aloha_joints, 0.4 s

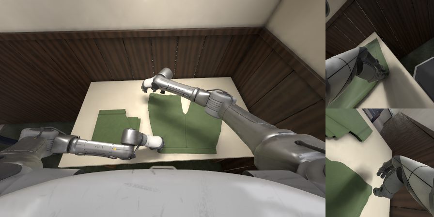R joints 54 12 -63 66 58 -42 -35, 708 102 95, 31 0 -95, 8 100 3, 41, tips 14 22 134, 25 79 135, 6 79 135, -11 80 132. L joints 29 46 -93 120 18 -26 11, 305 23 20, 1 -17 -99, -4 98 -17, 0, tips 17 -42 135, 26 -54 136, 3 -51 135, -12 -51 131. Torso joints 857. Base. Camera 125 2 762, 54 0 -84, 1 -100 0
[0.501, 0.798, -1.618, 2.090, 0.311, -0.459, 0.193, 0.00, 0.017, -0.042, 0.135, 0.026, -0.054, 0.136, 0.003, -0.051, 0.135, -0.012, -0.051, 0.131, 0.944, 0.214, -1.099, 1.158, 1.018, -0.727, -0.603, 0.39, 0.014, 0.022, 0.134, 0.025, 0.079, 0.135, 0.006, 0.079, 0.135, -0.011, 0.080, 0.132, 0.857, 0.000, 0.000, 0.000]

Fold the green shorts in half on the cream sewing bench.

[0.501, 0.798, -1.618, 2.089, 0.311, -0.459, 0.193, 0.00, 0.022, -0.082, 0.114, 0.019, -0.031, 0.124, 0.006, -0.041, 0.129, -0.012, -0.052, 0.131, 0.938, 0.162, -1.117, 1.024, 1.090, -0.669, -0.726, 0.39, 0.014, 0.022, 0.134, 0.025, 0.079, 0.135, 0.007, 0.080, 0.135, -0.011, 0.080, 0.131, 0.857, 0.000, 0.000, 0.000]
